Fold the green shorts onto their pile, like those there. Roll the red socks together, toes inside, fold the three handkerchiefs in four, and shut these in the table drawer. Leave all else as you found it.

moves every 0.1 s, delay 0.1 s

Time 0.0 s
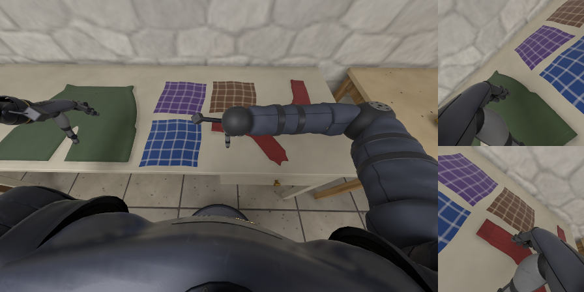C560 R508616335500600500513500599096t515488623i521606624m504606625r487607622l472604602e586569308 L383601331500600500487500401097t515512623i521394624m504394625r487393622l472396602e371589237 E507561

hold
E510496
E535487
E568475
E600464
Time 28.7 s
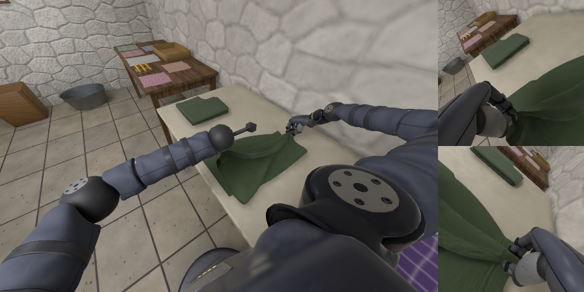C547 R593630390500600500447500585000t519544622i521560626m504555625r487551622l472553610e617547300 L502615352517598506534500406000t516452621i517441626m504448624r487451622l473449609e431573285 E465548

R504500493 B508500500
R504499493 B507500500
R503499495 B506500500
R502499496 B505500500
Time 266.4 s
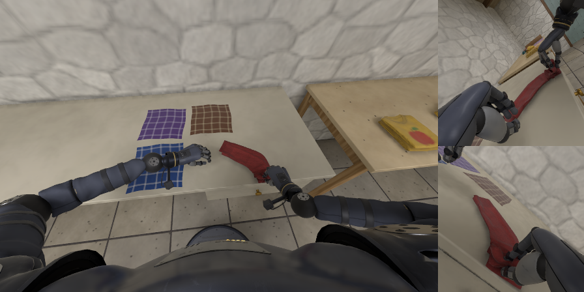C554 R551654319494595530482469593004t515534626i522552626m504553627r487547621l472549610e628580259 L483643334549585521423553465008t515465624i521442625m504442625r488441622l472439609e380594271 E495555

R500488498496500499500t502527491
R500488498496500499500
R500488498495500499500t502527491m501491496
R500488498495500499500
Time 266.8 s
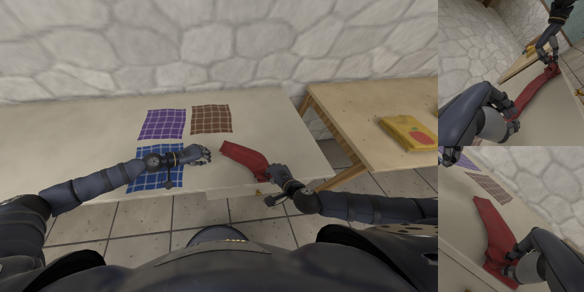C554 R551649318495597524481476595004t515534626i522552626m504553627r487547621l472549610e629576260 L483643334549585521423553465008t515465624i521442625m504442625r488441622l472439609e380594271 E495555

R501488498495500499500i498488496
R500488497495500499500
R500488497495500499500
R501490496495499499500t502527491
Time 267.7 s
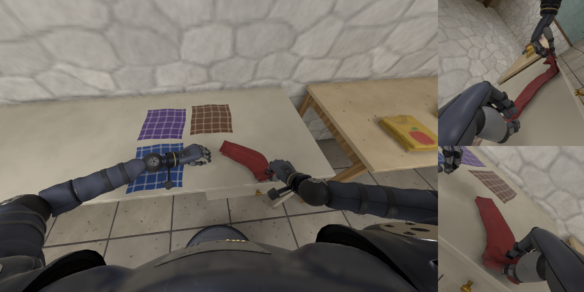C554 R551643316497599514480486597003t515536626i522554627m503554627r487547621l472549610e631571261 L483643334549585521423553465008t515465624i521442625m504442625r488441622l472439609e380594271 E495555

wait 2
R500501500493500498500
R500502501485500496500
R499502503482500496500
R499502503482499497500e493503518
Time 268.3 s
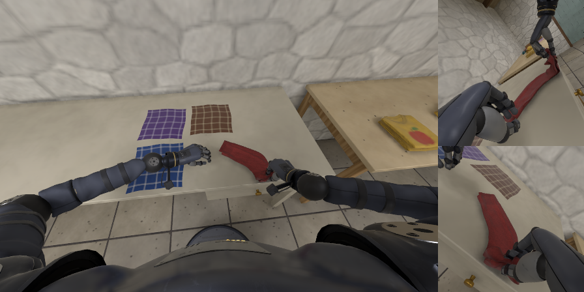C554 R552644316500600500480500598003t515536626i522554627m503554627r487547621l472549610e629573265 L483643334549585521423553465008t515465624i521442625m504442625r488441622l472439609e380594271 E495555

R499502502483499496500
R500503501483499496500
R499504501482499496500
R499504503482499496500
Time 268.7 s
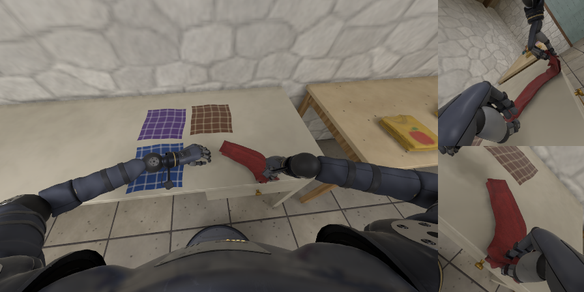C554 R552645316506596474480527594003t515535627i522554627m503553627r487547621l472549610e626575273 L483643334549585521423553465008t515465624i521442625m504442625r488441622l472439609e380594271 E495555

R499504503483499496500
R499505503483499496500
R499505503483499496500
R499505503483499496500
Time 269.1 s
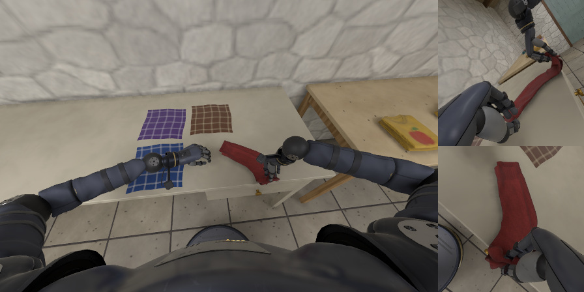C554 R551646316511587453480548585003t515535627i522554627m503553627r487547621l472549610e622579279 L483643334549585521423553465008t515465624i521442625m504442625r488441622l472439609e380594271 E495555

R499506503483499495500
R499506503484499495500
R500504501490499497500
R500501500
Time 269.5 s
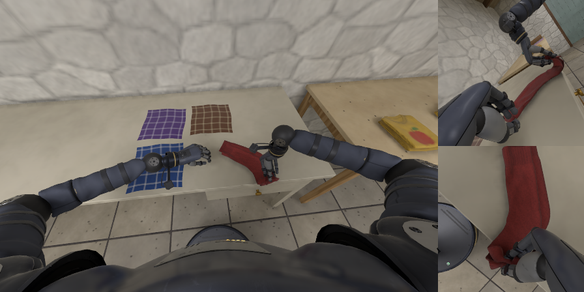C554 R551648316517570431483571568003t515535627i522554627m503553627r487547621l472549610e613584289 L483643334549585521423553465008t515465624i521442625m504442625r488441622l472439609e380594271 E495555

hold
hold
hold
hold
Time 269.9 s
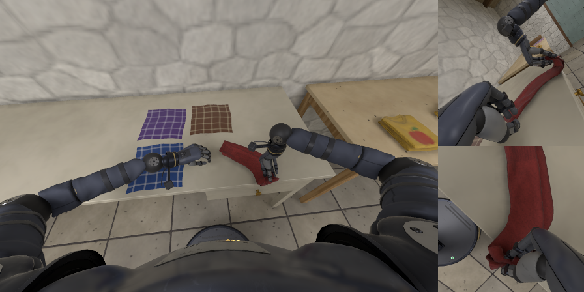C554 R551648316518570431483572568003t515535627i522554627m503553627r487547621l472549610e613584289 L483643334549585521423553465008t515465624i521442625m504442625r488441622l472439609e380594271 E495555

hold
R499502503
R499504507500499500500
R498505509
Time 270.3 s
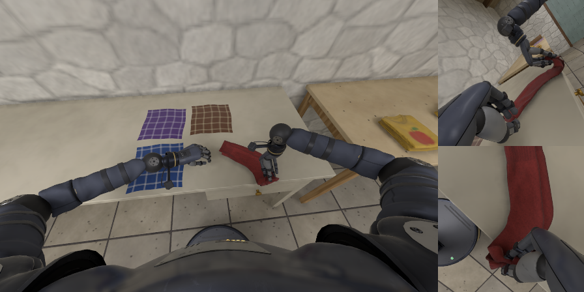C554 R551649317518570431483572568003t515535627i522554627m503553627r487547621l472549610e612585290 L483643334549585521423553465008t515465624i521442625m504442625r488441622l472439609e380594271 E495555

R498505509
R498505509500499500500e495499507
R498504509
R498503509501499501500
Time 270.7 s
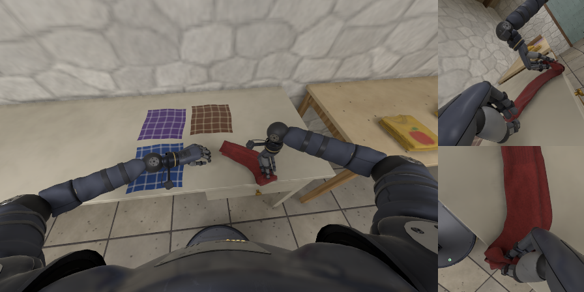C554 R550651321519570431482572567003t515535627i522554627m503553627r487547621l472549610e610585293 L483643334549585521423553465008t515465624i521442625m504442625r488441622l472439609e380594271 E495555

R497504508502499501500
R497504509502499501500
R497503508502499500500
R499501505
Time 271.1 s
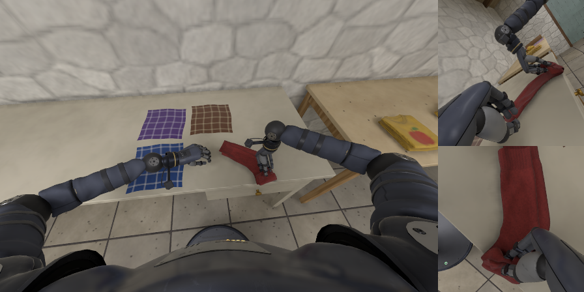C554 R549653325519572433480570569003t515535627i522554627m503553627r487547621l472549610e608586294 L483643334549585521423553465008t515465624i521442625m504442625r488441622l472439609e380594271 E495555

hold
R500500500
hold
hold
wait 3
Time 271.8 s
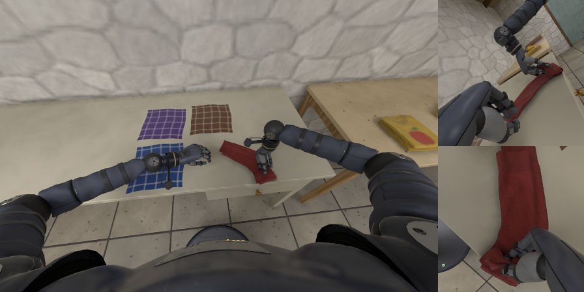C554 R549653326520572434480569569003t515535627i522554627m503553627r487547621l472549610e608586294 L483643334549585521423553465008t515465624i521442625m504442625r488441622l472439609e380594271 E495555

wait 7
R501500499507500503500
R501500498514500505500
R501500496517500505500
R501500496517500505500
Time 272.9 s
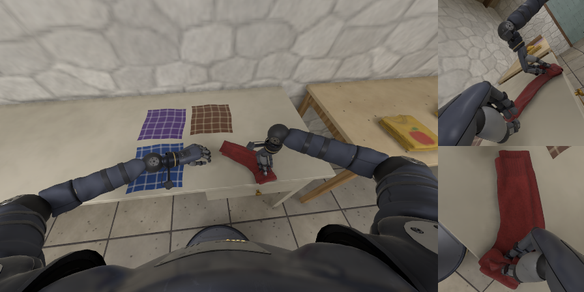C554 R549654326516583447477556580003t515535627i522554627m503553627r487547621l472549610e614584288 L483643334549585521423553465008t515465624i521442625m504442625r488441622l472439609e380594271 E495555

R501501496517500505500
R501501497517500505500
R501501497517500506500
R501501496517500506500
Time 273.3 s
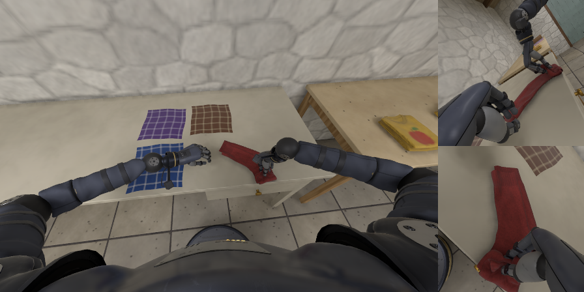C554 R549654325509595470473531591003t515536626i522554627m503554627r487547621l472549610e621582279 L483643334549585521423553465008t515465624i521442625m504442625r488441622l472439609e380594271 E495555

R501501496517500505500
R501501496517500505500
R501502496517500505500
R502503496517500505500
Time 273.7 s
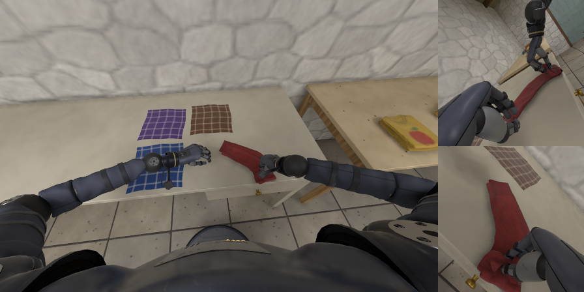C554 R549655325502600495472505596003t515537626i522555627m503554628r487547621l472549610e625580270 L483643334549585521423553465008t515465624i521442625m504442625r488441622l472439609e380594271 E495555

R502503496517500505500
R501502497517500505500
R500502499514500504500t501519493i498489496m501493496r500502501l500502500
R500502500510500503500t500510496i499494497m501496496r500505500l499505500
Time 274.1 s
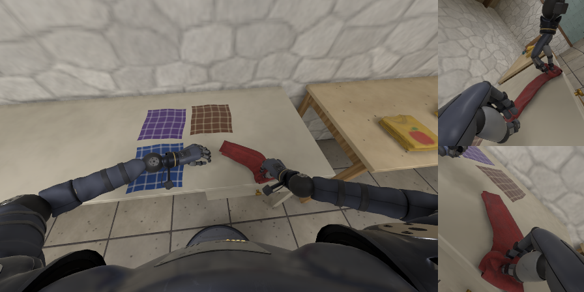C554 R549656324495598519472481594003t515538626i522556627m503555628r487548622l472550609e627581262 L483643334549585521423553465008t515465624i521442625m504442625r488441622l472439609e380594271 E495555

R500502501507500502500t500498498i500505499m501504498r500510500l500509500
R500502502505500501500t500502499i500498498m501499498r500506500l500505500
R500501502503500501500t500495499i499504498m501505498r500509500l502506499
R500501502502501501500t500496499i499502498m501503498r500505500l501505500
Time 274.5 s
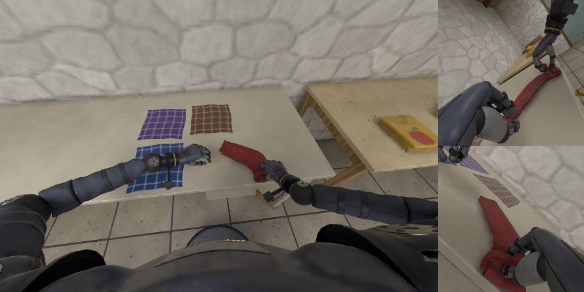C554 R549656325492596526473473592007t515536625i521558626m504558626r487557621l472557609e627582260 L483643334549585521423553465008t515465624i521442625m504442625r488441622l472439609e380594271 E495555

R500500503502501500500t500492499i499507499m501508499r500507500l500507500
R500500503t500493500l499506500
R500500503t500490500i500508500m500508500r500505500l500507500
R499500503t500489500i500508500m500509500r500506500l500507500
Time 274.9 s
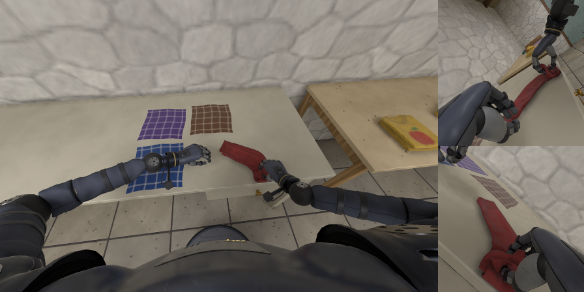C554 R549656326492596528473471592022t515529623i521566624m504566624r487564621l472566609e627583260 L483643334549585521423553465008t515465624i521442625m504442625r488441622l472439609e380594271 E495555

R499499503499500500500t500490500i500507500m500508500
R499499503t500490500i500507500m500507500r500505500l500505500
R499500502l500503500
R499500502t500493500i500504500m500504500r500504500l500504500
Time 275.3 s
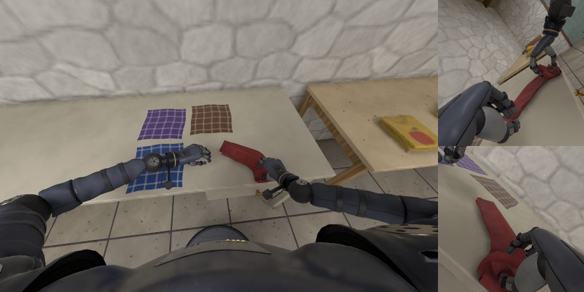C554 R549655327492596527473472592041t515520623i521575624m504575624r487571621l472573609e626583261 L483643334549585521423553465008t515465624i521442625m504442625r488441622l472439609e380594271 E495555

R500500502t500495501m500502501
R500499502501500500500t501498501i500503501m500503501r500501500l500501500
R500499502504500501500t501507500i500498500m500499500r500499500
R499499501506500502500t500498501i500500501m500501500r500505500l500505500e500501498
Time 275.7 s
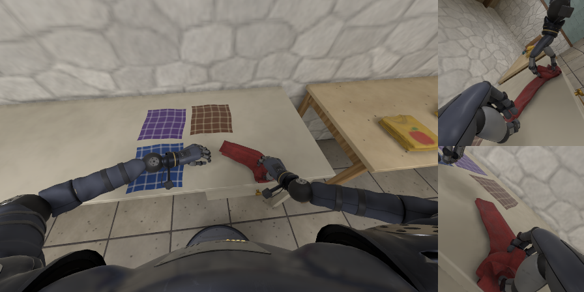C554 R549655328492595529473470592044t515519624i521578625m504578625r487573621l472575609e626583260 L483643334549585521423553465008t515465624i521442625m504442625r488441622l472439609e380594271 E495555

R499498500508500503500
R500497500509500503500t500492501i499504501m500504501r500507500l500507500
R500498499510500503500t500493501l500504500
R500498500509500503500t500493500i500503499m500503500
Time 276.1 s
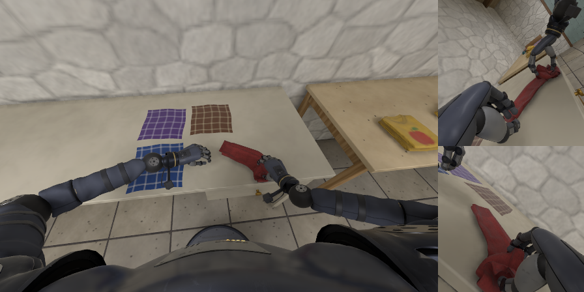C554 R548654328488590541475457587050t515515625i521580626m504580626r487580622l472582609e626584258 L483643334549585521423553465008t515465624i521442625m504442625r488441622l472439609e380594271 E495555

R500499500506500502500
hold
hold
Rm500499500
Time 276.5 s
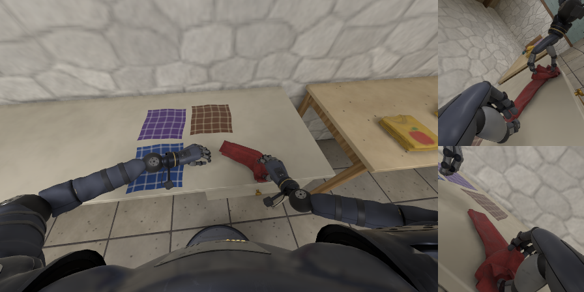C554 R548653329487588546476452584054t515513624i521581625m504581625r487580621l472583609e626585257 L483643334549585521423553465008t515465624i521442625m504442625r488441622l472439609e380594271 E495555

hold
Rt500495500i499502500m500502500r500502500l500502500
R500501501498500499500
R499502503496500499500t501492500i499505501m500505500r500504500l501503500
R499502504496500499500l500503500
R499501503496500499500t501490500i500505500m500505500r500504500l500504500
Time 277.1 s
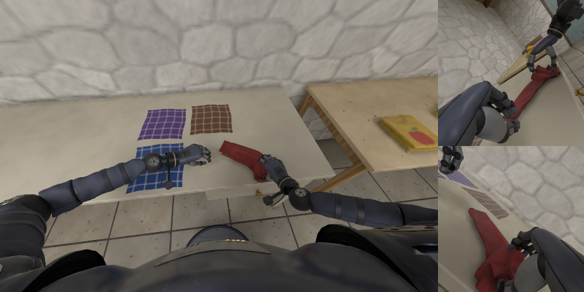C554 R548653329488590543475456586059t515511624i520585626m504584625r487584622l473586609e626585258 L483643334549585521423553465008t515465624i521442625m504442625r488441622l472439609e380594271 E495555

R499501503497500499500t500490500i500505500m501505500r500503500l500501500
R499501503497500499500t500488499i500507499m501506500r500505500l501502500
R499501503497500499500t500488499m501505500l500503499
R499501503498499499500t500487499i500506500m500506500r500505500l500504499
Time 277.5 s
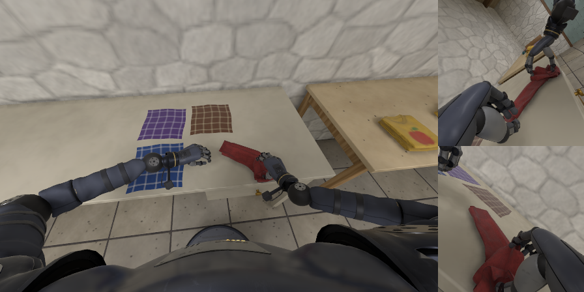C554 R548653331489592538475461588071t515505624i521591625m504590625r487589622l473589609e626584260 L483643334549585521423553465008t515465624i521442625m504442625r488441622l472439609e380594271 E495555

R499501502t500489499i500501500m500502500l500504499
R499501502499500500500t500489498i500501500m499502500r500504500l500504498
R499502502m499500500
R499502502499500500500t501490498i500503500m500502500r501504500l499505498
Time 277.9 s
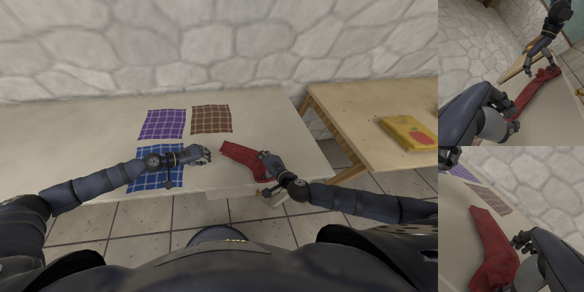C554 R547653332489593536474463589083t515497624i521594625m504594625r487593622l473592608e626584261 L483643334549585521423553465008t515465624i521442625m504442625r488441622l472439609e380594271 E495555

R500501502m500502500l499505498
R499501502499500500500t501493499r500502500
Rt500496500
Rt500498500
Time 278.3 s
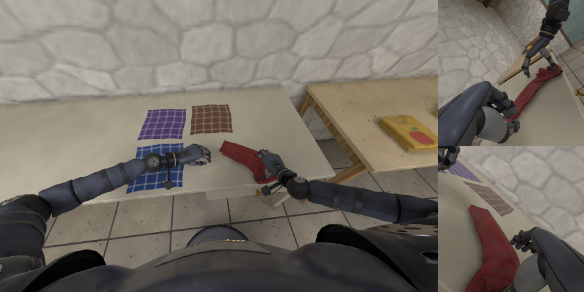C554 R547653333490593534474465590090t515491623i521597625m504596625r488597622l472597606e625584262 L483643334549585521423553465008t515465624i521442625m504442625r488441622l472439609e380594271 E495555

Rt501500500
Rt500501500
Rt500502500
Rt500503500
R500501500500500499500t500503501i500499500r500496500l500497501
R501501500498501499500t500509502i500496501m500498500r500493500l501494502
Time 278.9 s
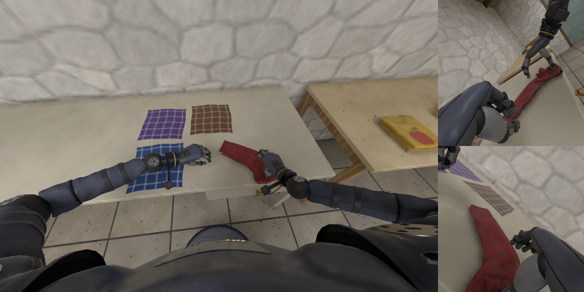C554 R547653333490594534474465590088t515493623i521597625m504596625r487597622l472597606e625584262 L483643334549585521423553465008t515465624i521442625m504442625r488441622l472439609e380594271 E495555

R501501501496502499500t500506501i500497500r500498500l500501500
R500501501495501499500t500505500i500496500m500496500r500499500l500500501
R500501500495501498500t500503500i500497500m500495500r500498500l500498501
R500501500495501498500t500504500i500496500m500495500l500497501
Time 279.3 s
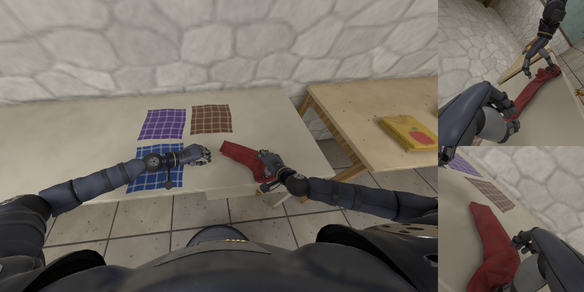C554 R547653332492596527475472592078t515500625i521592625m504593625r487592622l472595607e625584264 L483643334549585521423553465008t515465624i521442625m504442625r488441622l472439609e380594271 E495555

R500501500495501499500t500504500i500496500m500495500r500495500l500496501
R501502500494501499500t500504500i500496500r500497500
R501502500493502498500t500504500i501496500m500495500r500495500l500497500
R500503501492502498500t500504500i501496500r500497500l499500499
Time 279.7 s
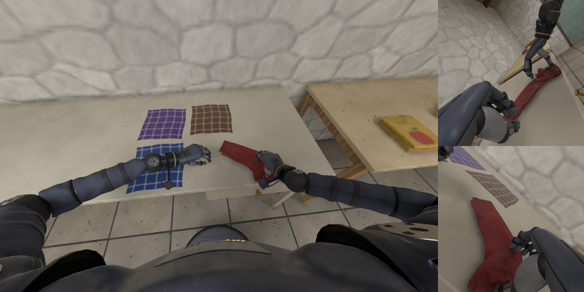C554 R548654332494598520476479595069t515504625i520588625m504587625r487588622l473587610e625584266 L483643334549585521423553465008t515465624i521442625m504442625r488441622l472439609e380594271 E495555

R499504502491501498500t500504500i500496500m500495500r500495500l499501499
R500505502490501497500t500504500i500496500r500497500l499503498
R500505501490501497500t500504500i500495500m500496500r500495500l499503498
R500504501492501498500t500504500m500497500r500497500l499506498
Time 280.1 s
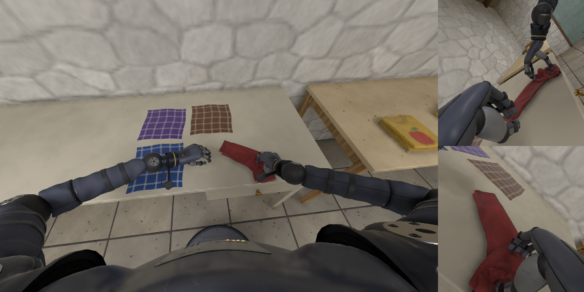C554 R548656332499600505478495597059t515508625i521582625m504582625r487582622l473583611e623585271 L483643334549585521423553465008t515465624i521442625m504442625r488441622l472439609e380594271 E495555

R501503500494501499500t500505500i500495500m500495500r500496500l499508498
R501501499496501499500r500497500
R501501498t500505500i500495500m500495500r500495500
R500501497t500505500
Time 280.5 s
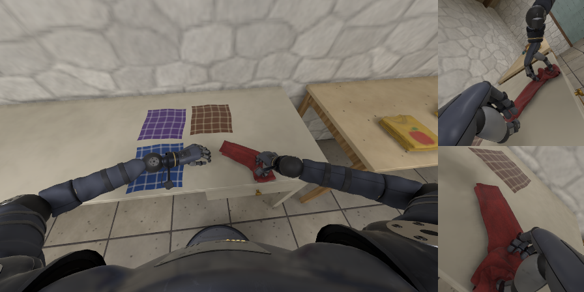C554 R548657332501600497479503598050t515512625i521577626m504577625r487577622l472590609e622585273 L483643334549585521423553465008t515465624i521442625m504442625r488441622l472439609e380594271 E495555

R500501497t500505500i500495500m500495500r500495500
R501501497t500505500m500497500
R501501497499500500500t500505500i500495500m500495500r500496500
R501500497t500505500m500497500r500497500
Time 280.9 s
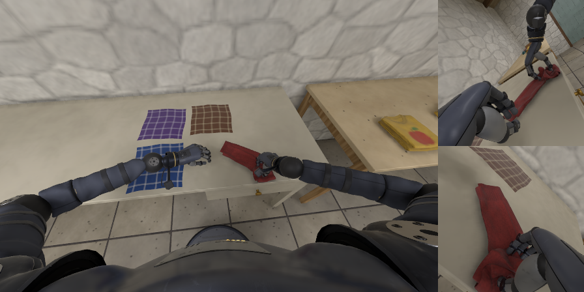C554 R549657331501600497479503598040t515517625i521572626m504572625r488572622l472591609e622584272 L483643334549585521423553465008t515465624i521442625m504442625r488441622l472439609e380594271 E495555

R501500497t500505500i500495500m500495500r500496500
R501501497t500505500r500497500
R501501497t500505500i500495500m500495500r500495500
R501500497t500505500
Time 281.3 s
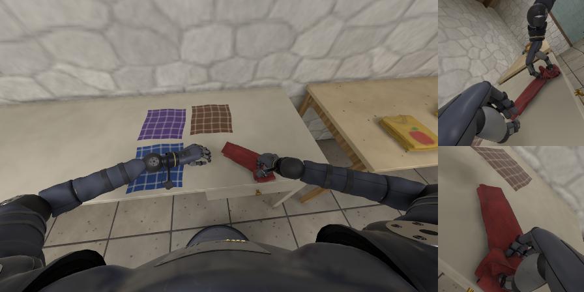C554 R549657329501600496479504598030t515522625i521567626m504567625r488568622l472591609e623584271 L483643334549585521423553465008t515465624i521442625m504442625r488441622l472439609e380594271 E495555

R500500498501500500500t500506500
R500501499t500503500
Rt500506499i500495499m500498500r500493500
Rt500504500i500499500m500499500r500501500l500492502
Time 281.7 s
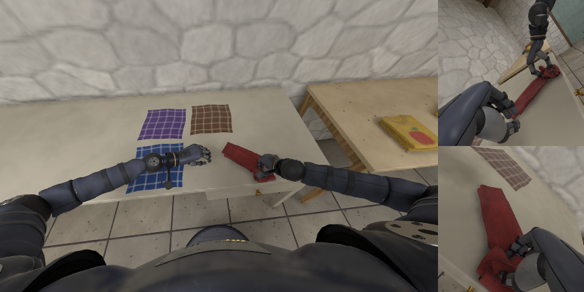C554 R549657328501600497479503598023t515526625i521564626m504564625r488564622l472591609e623584271 L483643334549585521423553465008t515465624i521442625m504442625r488441622l472439609e380594271 E495555

Rt500504500r500502500l502477500
Rt500503500l501479500
R500500500t500504499l500488499
R500498500i500501499l499496499
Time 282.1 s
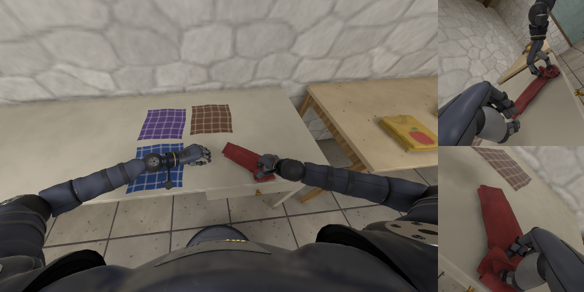C554 R549657328501600497479503598020t515528625i521563626m504564626r488565622l473569610e623584271 L483643334549585521423553465008t515465624i521442625m504442625r488441622l472439609e380594271 E495555

R500495499t500505498i500499499m500498499r500498500l499497500
R500492498
R500491498501500500500t500503499i500499500m500497499r500497500l500498500
R501493498502500500500t500499500i500501500m500499500r500496500l500495500
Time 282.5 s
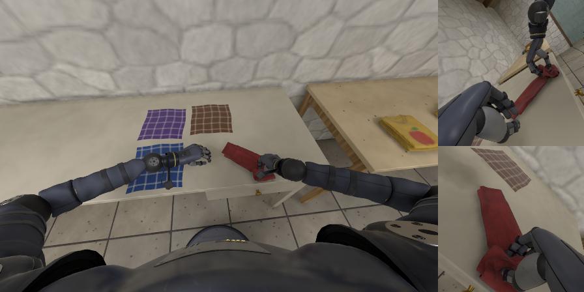C554 R549655328501600497479503598015t515533623i521563625m504563625r488563622l472565610e624582270 L483643334549585521423553465008t515465624i521442625m504442625r488441622l472439609e380594271 E495555

R501495498503500501500t500503500i500499500r500496500
R500497498t500501501i500496501m500498501r500499500l500499500
R500499499t500502500i500499500m500499500r500498500l501499500
Rt500500501i500498500m500498500r500501500l501501500
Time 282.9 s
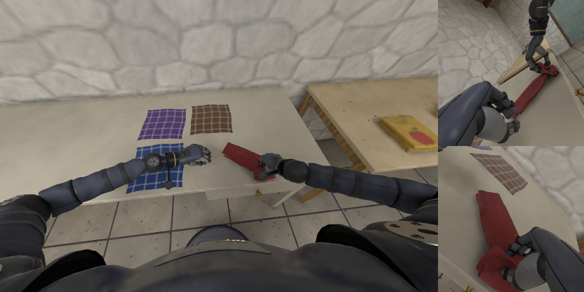C554 R549653327500600500479500598014t515533624i521562626m504561626r488559622l472561609e625581269 L483643334549585521423553465008t515465624i521442625m504442625r488441622l472439609e380594271 E495555

Rt500503499i500497499m500498499r500496500l500495500
Rt500502500i500498500m500498500r500498500l500498500
Rt500506500i500495500m500495500r500494500l500494500
Rt500505500i500495500m500495500r500494500l500494500
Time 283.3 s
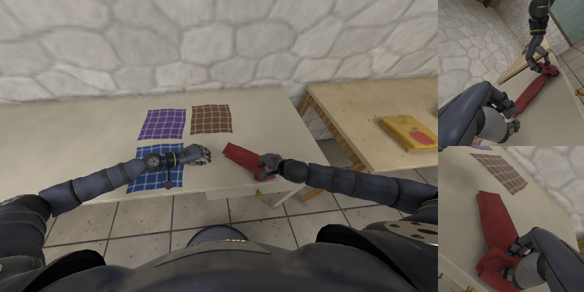C554 R549653327500600500479500598011t515534625i521560626m504559626r487556622l472558610e625581269 L483643334549585521423553465008t515465624i521442625m504442625r488441622l472439609e380594271 E495555

Rt500507500i500494500m500494500r500494500l500494500
Ri500493499m500493499r500494499l500494499
Rt500504499i499492499m500492499r500495499
Ri499491498m500492498
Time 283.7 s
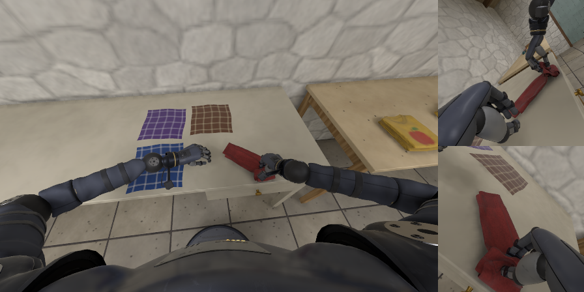C554 R549653327500600500479500598008t515533626i522556627m504555627r487548622l472550609e625581269 L483643334549585521423553465008t515465624i521442625m504442625r488441622l472439609e380594271 E495555

Ri499491498m500491498
Rt500511497i500495498m501496498
Rt501517496i500494498m501496498
Rt501522494i499492497m501495497
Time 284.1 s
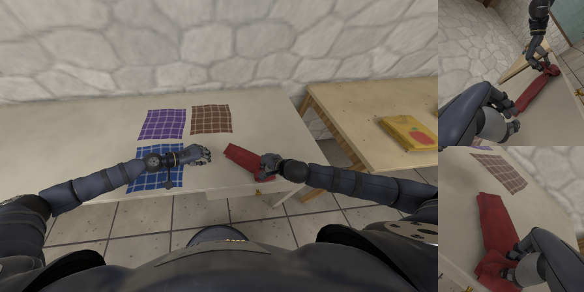C554 R549653327500600500479500598007t515530626i521552626m504552627r487547621l472549609e625581269 L483643334549585521423553465008t515465624i521442625m504442625r488441622l472439609e380594271 E495555

Rt502523494
hold
Ri499492497m500494497
R500498500496500499500t502523494m500493497
R500495500490499497500t502523493e497495513
R500494500485499496500t502524493
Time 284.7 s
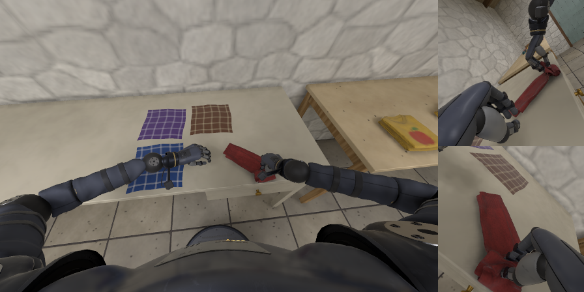C554 R549652327501600496479504598006t514531627i521552626m503552627r487547621l472549609e624581272 L483643334549585521423553465008t515465624i521442625m504442625r488441622l472439609e380594271 E495555

R500495499484499496500i500491497
R500496499484499496500
R500497499484499496500
R500498500483499496500
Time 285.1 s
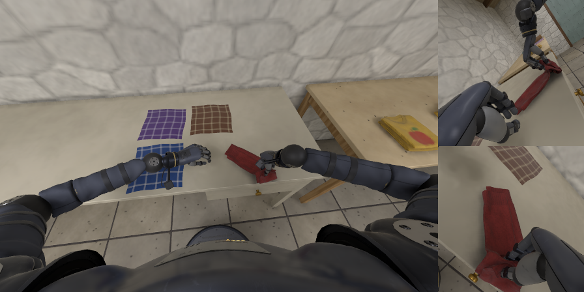C554 R550650326507596472478529593006t514531627i522552626m503552627r487547621l472549609e621581279 L483643334549585521423553465008t515465624i521442625m504442625r488441622l472439609e380594271 E495555

R499498500483499496500
R500499500484499496500
R500500500484499496500
R500500499488499497500
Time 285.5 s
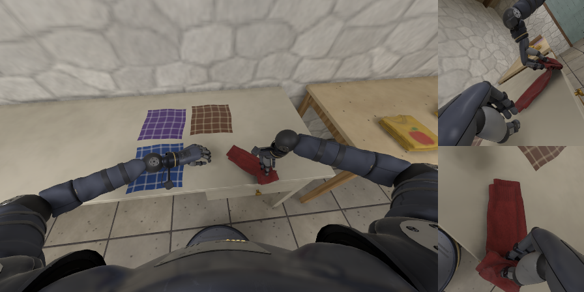C554 R550650324513585450479552583005t514532627i522551626m503552627r487547621l472549609e616583286 L483643334549585521423553465008t515465624i521442625m504442625r488441622l472439609e380594271 E495555

hold
hold
hold
hold
